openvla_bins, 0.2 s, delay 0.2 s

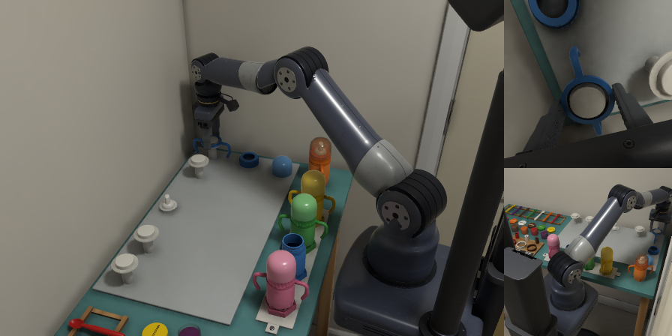R -118 -84 1522, 1 82 58, -31 55 -78, 59. Base. Camera 883, -1 -82 -58

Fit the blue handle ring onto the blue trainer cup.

132 110 99 128 128 128 128 128 128 128
